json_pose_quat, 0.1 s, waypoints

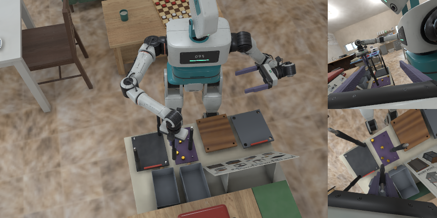R 554 -154 228, 0 0 -100, 46 89 0, 17. L 264 216 334, 20 -98 -7, -96 -18 -19, 128. Base. Camera 1310 -186 1819, -52 -1 -85, 4 100 -3
{"right": {"position": [0.554, -0.154, 0.228], "rotation": [0.002, 0.239, 0.971, 0.001], "gripper": 0.017}, "left": {"position": [0.264, 0.216, 0.334], "rotation": [0.379, 0.519, -0.515, 0.567], "gripper": 0.128}, "base": [0.000, 0.000, 0.000]}

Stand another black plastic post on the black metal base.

{"right": {"position": [0.557, -0.170, 0.230], "rotation": [0.000, 0.109, 0.994, 0.000], "gripper": 0.000}, "left": {"rotation": [0.378, 0.519, -0.515, 0.568]}, "base": [0.000, 0.000, -0.001]}
